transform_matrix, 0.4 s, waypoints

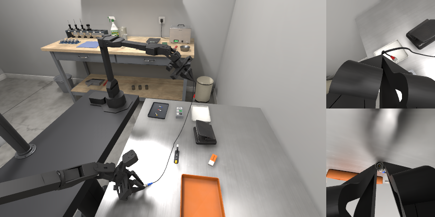R 430 -45 867, 68 23 -70, -55 79 -28, 13. L 563 461 1083, 68 2 -73, -47 -76 -45, 0. Camera 576 -293 1478, -18 76 -63, 98 22 -1
right matrix: -0.485 -0.550 0.681 0.430 -0.572 0.788 0.228 -0.045 -0.662 -0.279 -0.696 0.867; gripper: 0.013
left matrix: 0.563 -0.470 0.680 0.563 -0.651 -0.759 0.015 0.461 0.509 -0.451 -0.733 1.083; gripper: 0.000

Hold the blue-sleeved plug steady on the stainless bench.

right matrix: -0.592 -0.380 0.711 0.432 -0.466 0.881 0.083 -0.043 -0.658 -0.282 -0.698 0.867; gripper: 0.003
left matrix: 0.501 -0.516 0.695 0.564 -0.712 -0.702 -0.008 0.438 0.492 -0.491 -0.719 1.185
